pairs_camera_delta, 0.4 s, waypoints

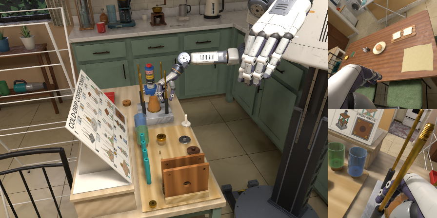R 14 -55 1309, 5 98 20, -99 8 -15, 28, tips 15 26 124, 24 68 126, 6 69 126, -10 41 60, -22 40 55. L 202 -83 520, 5 85 52, 76 -37 53, 96, tips 15 12 123, 21 -106 124, 4 -106 125, -13 -107 122, -28 -104 102. Base. Camera 773, -5 -85 -52

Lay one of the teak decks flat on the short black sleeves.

R: position x=-7 y=-118 z=-72 grip=-1 thumb thumb_x=+0 thumb_y=+0 thumb_z=+0 index index_x=+0 index_y=-1 index_z=-1 middle middle_x=+0 middle_y=-1 middle_z=+0 ring ring_x=+0 ring_y=-1 ring_z=+5 little little_x=+0 little_y=-1 little_z=+4 | L: position x=+0 y=+0 z=+0 | base forward=+0 left=+0 turn_left=+0.0
